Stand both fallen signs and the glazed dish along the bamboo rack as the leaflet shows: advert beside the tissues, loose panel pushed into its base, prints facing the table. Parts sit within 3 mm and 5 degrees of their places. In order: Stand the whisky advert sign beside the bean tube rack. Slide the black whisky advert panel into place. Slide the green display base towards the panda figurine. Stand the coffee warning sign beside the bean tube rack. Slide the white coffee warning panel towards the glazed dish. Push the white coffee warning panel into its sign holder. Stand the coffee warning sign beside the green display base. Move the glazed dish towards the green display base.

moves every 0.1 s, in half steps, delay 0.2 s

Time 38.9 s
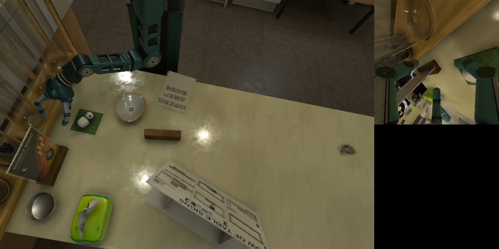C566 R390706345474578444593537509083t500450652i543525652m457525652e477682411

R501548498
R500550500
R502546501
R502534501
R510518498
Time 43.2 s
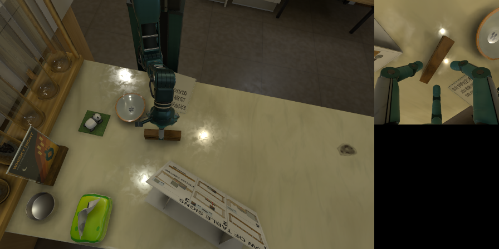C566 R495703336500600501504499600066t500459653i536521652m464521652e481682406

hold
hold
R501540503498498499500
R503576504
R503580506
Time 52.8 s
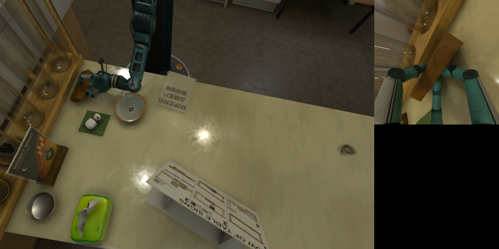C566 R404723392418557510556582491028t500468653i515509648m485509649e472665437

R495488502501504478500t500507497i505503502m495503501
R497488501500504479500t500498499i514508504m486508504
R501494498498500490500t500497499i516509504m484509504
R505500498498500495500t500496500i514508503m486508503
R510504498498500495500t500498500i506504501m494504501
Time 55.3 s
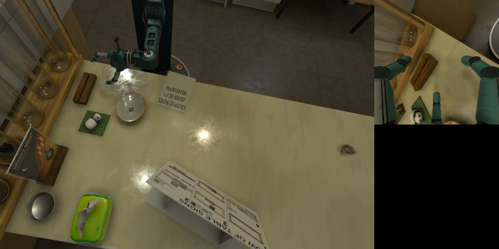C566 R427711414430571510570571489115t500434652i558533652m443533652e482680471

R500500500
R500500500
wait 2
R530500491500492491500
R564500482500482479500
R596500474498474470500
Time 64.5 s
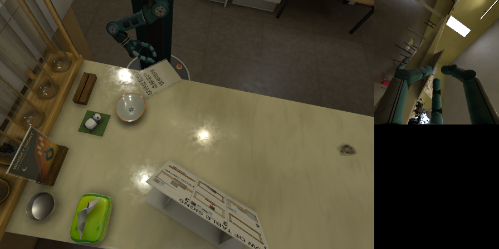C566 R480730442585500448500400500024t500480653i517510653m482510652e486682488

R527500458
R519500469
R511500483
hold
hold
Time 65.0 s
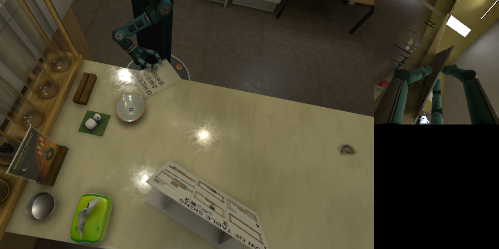C566 R485730434585500448500400500024t500480653i517510653m482510652e488682490

Rt500503500i497498500m502499500
Rt500506500i495497500m504498500
Rm504498500
Rt500506500i495497500m504497500
Rt500506500i495497500m504497500
Rt500506500i495497500m504497500
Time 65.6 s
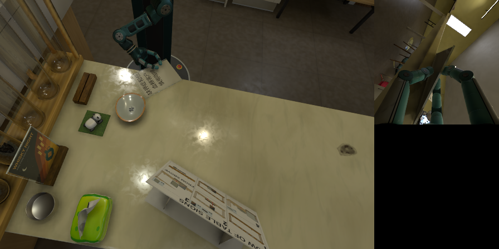C566 R485730434585500448500400500013t500486653i512507653m486508653e489682490

Rt500501500i494497500m505497500
Rt500500499i493496499m501500500
Rt500509496i489494494m509495495
Rt500523487i476486481m523487483
Rt500533477i466480466m533480469
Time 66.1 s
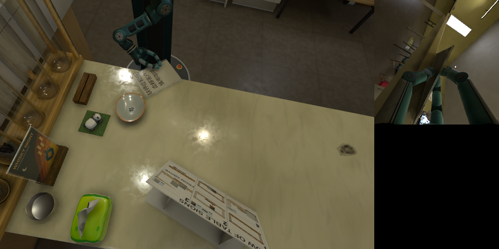C566 R485730434585500448500400500004t500488653i507504654m491505652e489682490

Rt500535474i464479462m534480467
Rt500535474i465479463m532481468
Rt500534475i466479464m532481469
Ri466479464m532481469
hold
Ri466479464m531480469
R498496499i466479464m531480469
R499482502i466479464m531480469
R500464504i466478464m531480470
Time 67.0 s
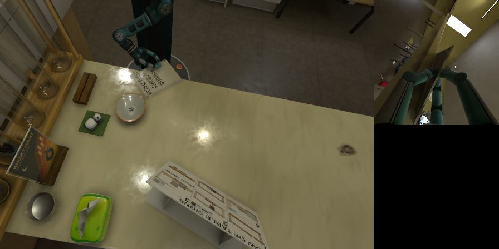C566 R485729434585500448500400500000t500490653i505503652m494503650e489682490

R497442505497502505500i466478464m530480470
R487430502494506511500t500534474i467478464m530480470
R469440495488510523500i467478464m530480470
R449456489479516534500i467478464m530480470
R440464486476518541500i467477464m530479470
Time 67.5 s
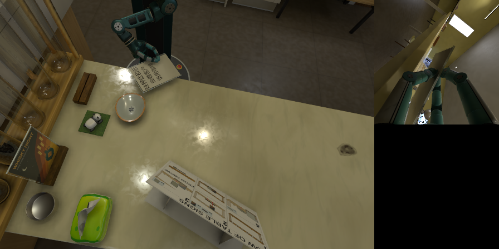C566 R482716434583506444510401503000t500490652i505503652m494503650e495681493

R440468484476520544500i467477464m529479470
R442470485476520544500i467477464m529479470
R442470485476520544500i467477464m529479470
R439470483476520544500i467477464m529479471
R439472483479520543500i467477464m529479471
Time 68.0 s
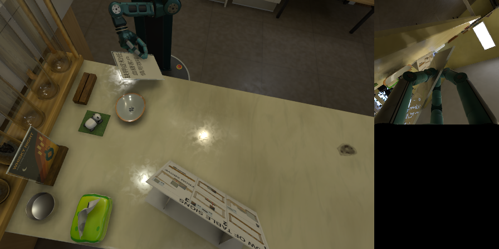C566 R466708430565523428550415518000t500490652i505503652m494503650e500680492

R436474484481520544500t500535474i468477464m529479471
R434476483483522545500i468476464m529479471
R432480482486522547500i468476464m528479471
R432482479488522548500i468476464m528479471
R427484479491524547500i468476464m528479471
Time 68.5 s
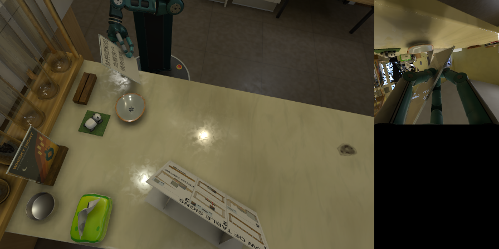C566 R446701424536533413585450516000t500490652i505503652m494503650e504679492

R425488478492524545500i468476465m528479472
R424492477495526547500i468476464m528479472
R422496476497526548500t500535473i468476464m528479472
R422498476498526546500i468476464m527479472
R419502473499526545500i468476464m527478472
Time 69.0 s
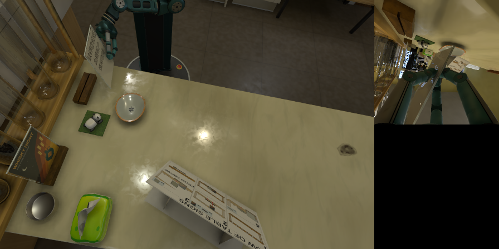C566 R424699418501536407600491498000t500490652i505503652m494503650e503679495

R427512463498520533500i469476465m527478473
R437524457499512520500i469476465m527478473
R453528461500506509500i469476465m527478473
R468524471i469476465m527478473
R483514484i469475465m526478473
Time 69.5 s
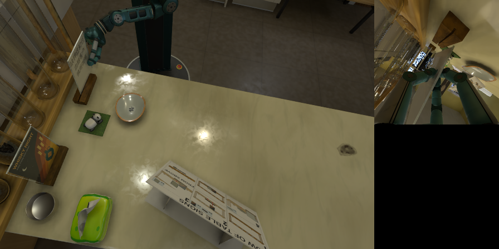C566 R407703408482534408598512486000t500490652i505503652m494503650e493681493

Ri469475465m526478473
Ri469475465m526478474
R501500503499500502500i469475466m526478474
Ri469475465m526478474
R500500500i470475465m526478474
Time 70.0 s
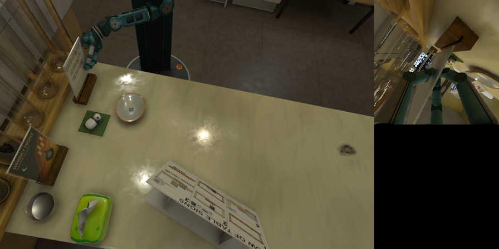C566 R406704407482534407598513486000t500490652i505503652m494503650e490681492

Ri470475465m525478474
Ri470475466m525478475
Rt500536472i470475466m525478475
Ri470475466m525478475
Ri470475466m525478475
R501504498498500499500i470475466m525478475
R501508498499500497500i470475466m524478475
R501510498499500497500i470475466m524478476
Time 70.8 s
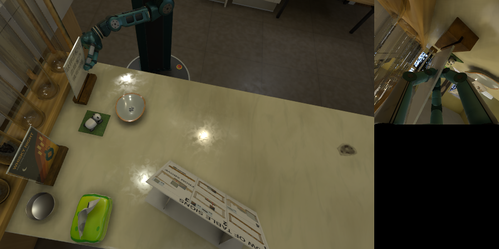C566 R406705407482533407598513486000t500490652i505503652m494503650e490681492

R501510498i471474466m524478476
R500510500i471474466m524478476
R502508501i471474466m524478476
Ri471474467m523478477
R506502501i471474467m523478477
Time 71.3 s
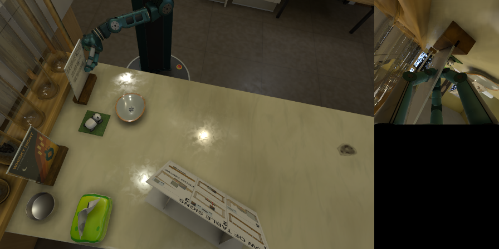C566 R406707407482533407598511486000t500490652i505503652m494503650e490681492

R507502499i471474467m523477477
R508502498i471474467m523477477
R501500498499500497500i471474467m523477477
R495500502498500492500t500536471i472474467m523477477
R490500502498500487500i472474467m522477477
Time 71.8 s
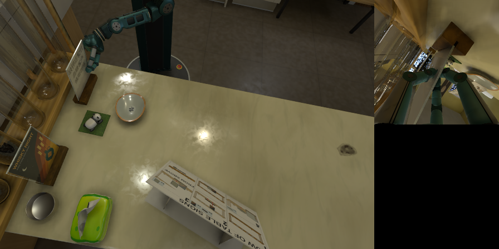C566 R407708407483533407598511486000t500490652i505503652m494503650e490681492

R488500501499500486500i472474467m522477477
R489502499502500488500i472474467m522477477
R489504499503500490500i472474467m522477478
R494504499504500493500i472473467m522477478
R498504499505502498500t500534475i465480462m533481466
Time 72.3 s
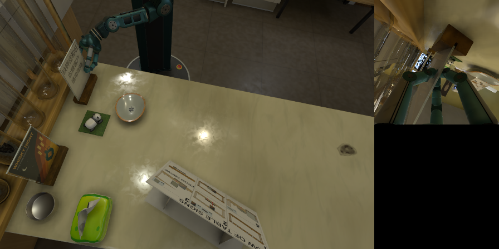C566 R405709407487536408599499485000t500490652i505503652m494503650e487682490

R501504498504500500500
R501506498
R501508498503500499500
R503510499
R503512499503500499500
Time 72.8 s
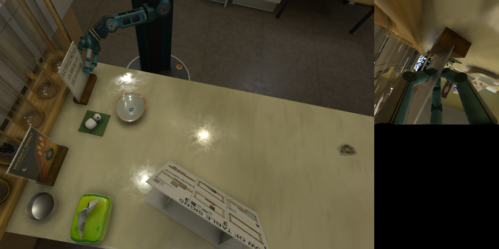C566 R405710406487539409599499485000t500490652i505503652m494503650e486682490

R501518498504500500500
R501522498505500498500
R501524498
hold
hold
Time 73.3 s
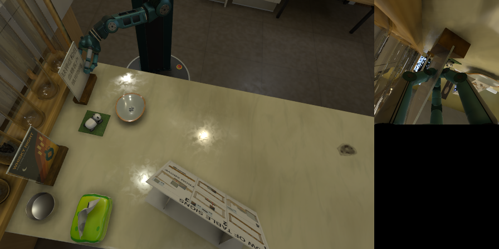C566 R405710406486538409599499485000t500490652i505503651m494503650e486682490

R500512500503500499500
R499500497500500500500
R497498485
R494498472
R491498457
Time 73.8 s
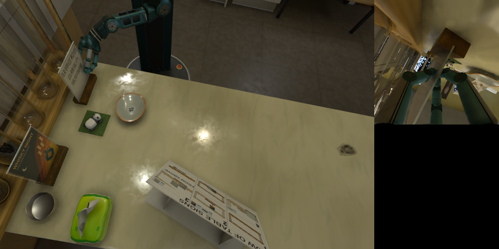C566 R404710405486539409599499485000t500490652i505503651m494503650e486682489

R489498449
R489498444
R489498444498502499500
R489498444
R489498444
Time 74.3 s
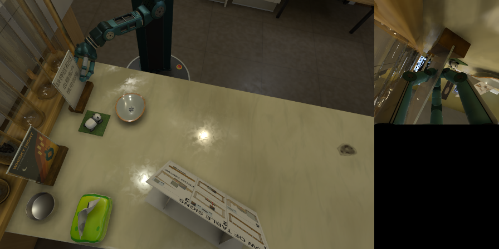C566 R402710391486538409599499484000t500490652i505503651m494503650e478682484

R489498444
R489498444
R489498444500502500500
R488498446
R490498447
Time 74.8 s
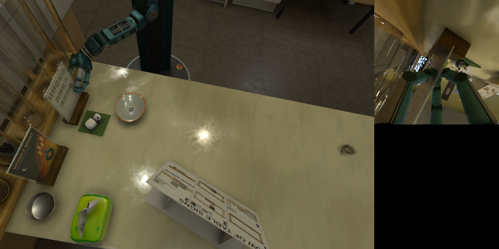C566 R399710377485538409599499484000t500490652i505503651m494503650e470680474

R491498445
R489498444
R488498446
R490498454
R493498467499502502500
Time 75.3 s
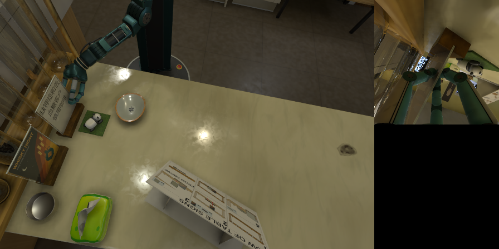C566 R396710361485538409599499483000t500490652i505503651m494503650e463676463

R496498482
hold
hold
hold
hold
hold
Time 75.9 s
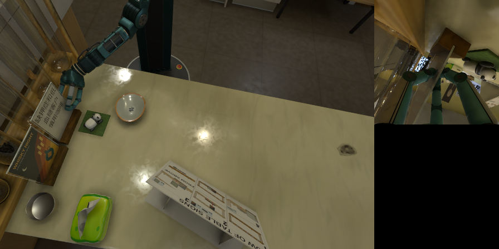C566 R395710358484538409598500483000t500490652i505503651m494503650e461674459

hold
R501498503
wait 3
R504498497500498500500
R506498497500496500500
R509498496498494499500
R509498496498494499500
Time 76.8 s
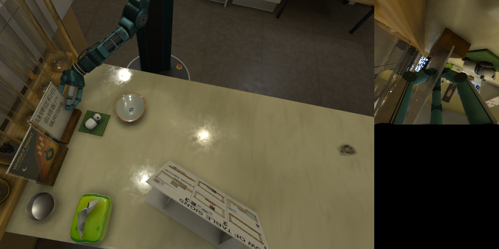C566 R396710357485539409599500484000t500490652i505503651m494503650e461674459

hold
hold
hold
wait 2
R498498499500502500500
hold
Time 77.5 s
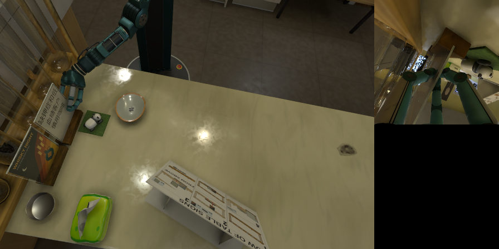C566 R397710357488538408599499486000t500490652i505503651m494503650e461674459

R500500500500502500500
R500502500
R500502500
hold
hold
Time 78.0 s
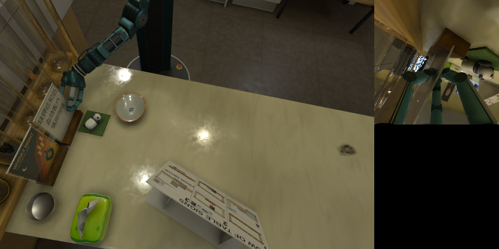C566 R397710356486538409599499485000t500490652i505503651m494503650e461674458

R499500502500502500500
R499500502500504500500
hold
Rt500527483i471484474m526485477
Rt500510495i489494493m510494494
Rt500499500i501500500m499500500
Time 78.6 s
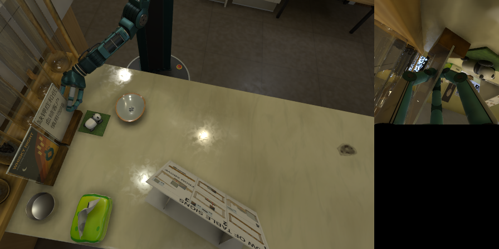C566 R397710357485538409599499483000t500489653i506503652m494503650e461674458

Rt500499500
Rt500499499i501501499m499501499
Rt500499499i501501499m499501499
Rt500496499i506504499m495503500
Rt500493499i510506500m490506501
R500500500t500494500m490506502
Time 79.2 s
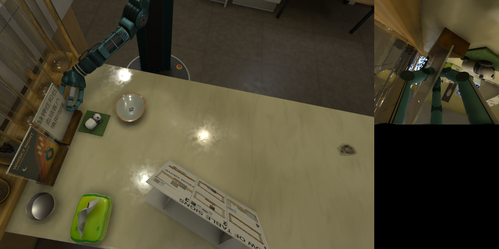C566 R397710357485538409599499483010t500484652i510506651m490506650e461674458

Rt500498500i505503501m495503502
Ri501501501
hold
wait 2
R503492520
R508484540t500496500i503502500m497502500
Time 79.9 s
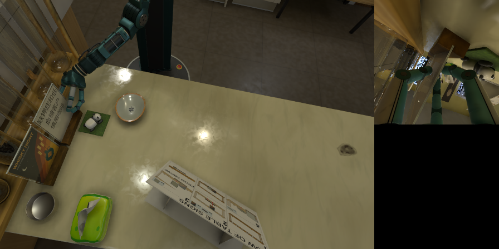C566 R397710357485538409599499483022t500481652i517510652m483510652e461674458

R521478559505498503500t500491500i508505500m492504500
R540474562515494506500t500486500i512507500m488507500
R564482541531484510500t500484500i515508500m486508500
R586492514545476513500t500483500i516509500m485509500
R597498497552472514500t500483500i516509500m484509500
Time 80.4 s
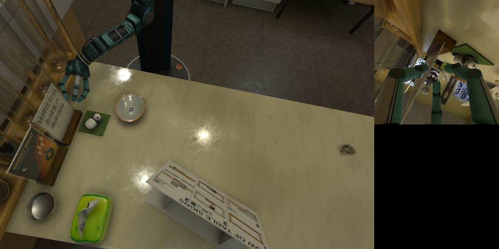C566 R405705370487548413599505488049t500466652i528516652m472516652e469679470

R596502494553470515500t500483500i516509500m484509500
R595502496552466514500t500483500i516509500m484509500
R594500498549464515500t500487500i512507500m488507500
R592500497549462515500
R590500496549460515500
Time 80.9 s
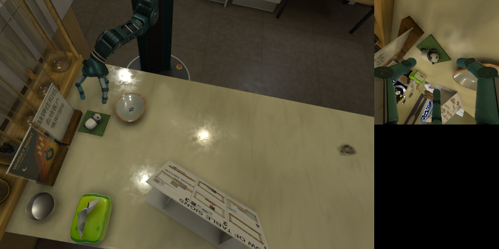C566 R430706370499581442596517522103t500439652i552530653m448530653e473679466

R589502495547460514500
R585502498544460512500
R573502498536464510500
R557500499528472508500
R531500501516484504500
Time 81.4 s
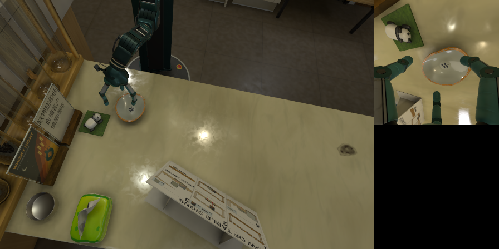C566 R454707371500598480578512562109t500437652i555532653m446531653e477676455

hold
hold
R500500500500500500500
hold
hold
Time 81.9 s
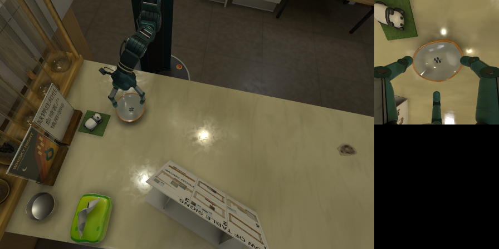C566 R456707371500599485575510566109t500437652i555532653m446531653e478675453

Rt500493500i507504500m493504500
Rt500478497i520511496m480512496
Rt500465489i531518489m468518489
Rt500465483i531518485m468518485
Ri521512488
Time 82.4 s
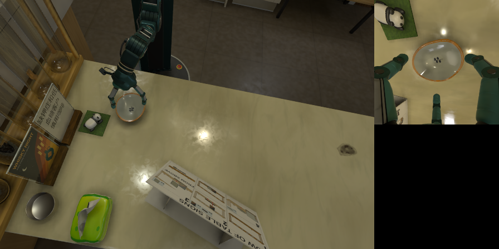C566 R456707371500599485575510566148t500407646i579546647m420546647e478675453

Rt500490493
hold
hold
hold
R498540499501502498500t500504504i499499501m501499501
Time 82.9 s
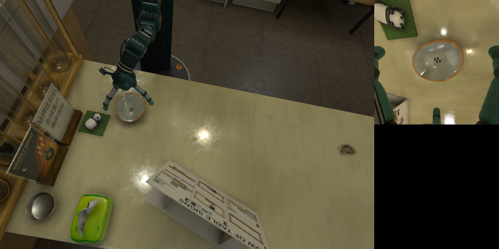C566 R456707371500599485575510566148t500392636i594554638m406554638e478675453

R499578497501504498500t500510508i493496504m507496504
R500582500t500513510i489494508m511494508
R503560499t500505504i490494508m510494508
R502532501t500503502i497498502m503498502
R500512500t500502502i497498502m503498502
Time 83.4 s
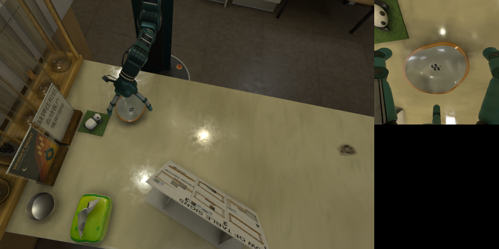C566 R456722371500599486576509564148t500403645i585549645m415549644e478676455

Rt500500499i497498502m504498502
Rt500503501i491495505m509495505
R500498500t500504503i497498503m503498503
Rt500510506i494497504m505497504
Rt500510506i492495504m508495504
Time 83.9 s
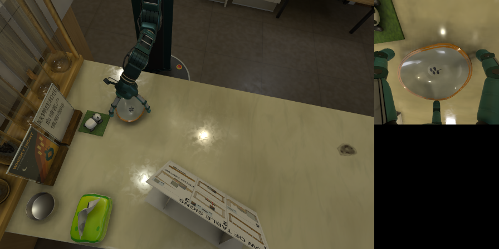C566 R456723371500599485576509564148t500407647i578545649m422545649e478676456

Rt500510504i490494503m510494503
Rt500507502i492495502m509495502
Rt500506500i491495500m509495500
Rt500505500i491495500m509495500
Rt500505500i501501500m499500500
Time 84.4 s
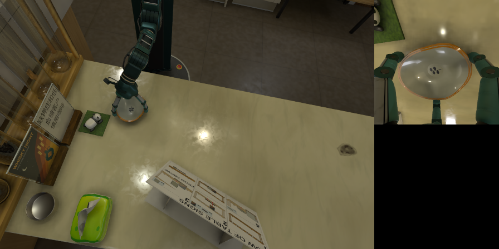C566 R456723371500599486576509564137t500421652i566538652m434538652e478676456

Rt500503502i494496502m506496502
Rt500508504i485491504m515491504
Rt500512504i478488504m522487504
Rt500513503i480489503m520488503
hold
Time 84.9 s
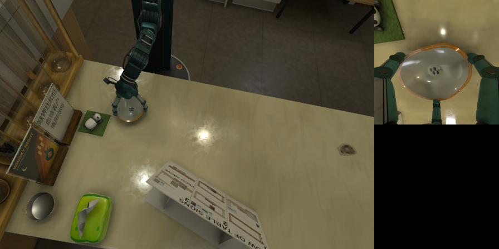C566 R456723371500599485576509564135t500422654i565537653m435537653e478676456

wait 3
R501504498
hold
hold
R501484498
R498466499
R489444499
R472438506
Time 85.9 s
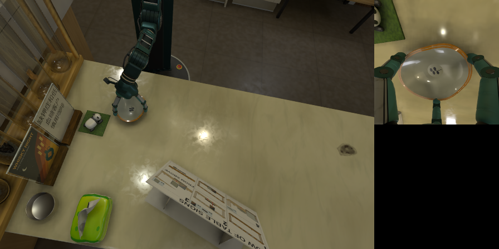C566 R457721371500599485576509564135t500422654i565537653m435537653e478676455

R440452511
R410476520501500498500
R396490526
R395494530
R400494535
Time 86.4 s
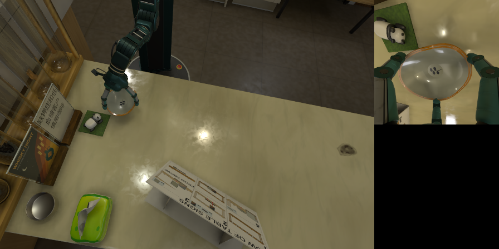C566 R442711374501599486576508564135t500422654i565537653m435537653e471674454

R402494539499500502500
R404500540498500504500
R410512538497502505500
R428526529
R446536521
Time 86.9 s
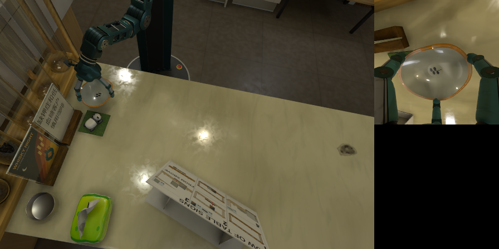C566 R413711384500599485576510564135t500422654i565537653m435537653e462674457

R462536512
R477530506
R487516502
hold
R500500500
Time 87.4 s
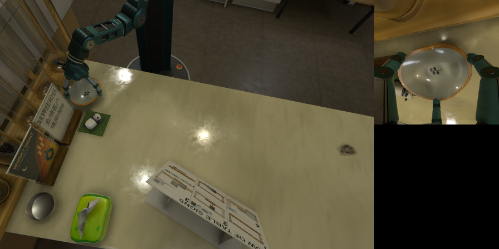C566 R404719387499599485576510564135t500422654i565537653m435537653e459673458

R502500501
Rt500511502m520487503
hold
hold
R495510502497498501500
R489520503
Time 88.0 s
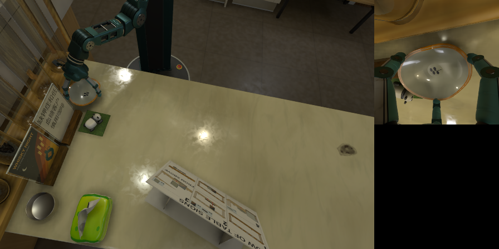C566 R404719387499599485576511564135t500422654i565537653m436537653e459673458

R491520504
R497512501
R500504500
hold
Rm520487503
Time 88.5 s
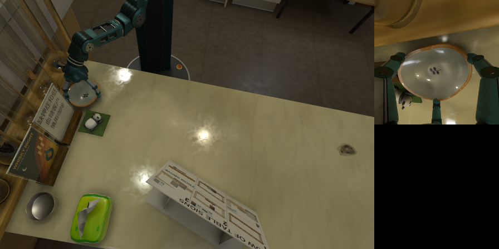C566 R402723387499599483576512564135t500422654i565537653m436537653e458673459

Rm520487503
Rm520487503
Ri481488503m520487503
Rm520487503
Rm520487503
Rm520487503
Rm520487503
Rm520487503
Rm520487503
Rm520486503
Rm520486503
Ri481488503m520486503
Ri481488503m520486503
Rt500505501i490494502m510493502
Rt500501500i500500501m500500501
Rt500499500i501500500m499500500
Rt500499500i501501500m499500500
Rt500498500i501501500m499500500
Rt500498500i502501500m498501500
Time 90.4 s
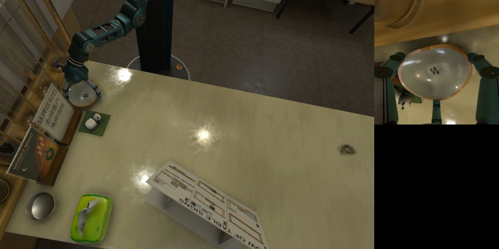C566 R402723387498599483576512564140t500420653i567539653m433539652e458673459

Rt500493498i507504499m491505499
Ri507504498m492505498
hold
hold
Ri501501500
hold
